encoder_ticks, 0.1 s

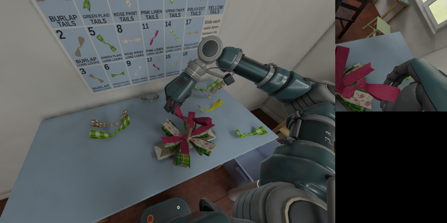R joints 88 66 -74 113 128 -80 -73, 414 -146 1075, 16 13 -98, -46 89 4, 24, tips 16 25 124, 25 63 126, 6 65 125, -10 43 56, -22 42 51. Torso joints 689. Base. Head -17 49. Camera 128 -28 1408, 63 -19 -75, -30 -96 0
3049,2801,1209,3334,3504,1143,1219,24,16,25,124,25,63,126,6,65,125,-10,43,56,-22,42,51,689,0,0,2048,1852,2602

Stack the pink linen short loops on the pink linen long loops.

3047,2808,1191,3323,3505,1126,1184,9,19,54,114,22,47,120,5,52,120,-10,44,56,-22,42,51,690,0,0,2048,1852,2602
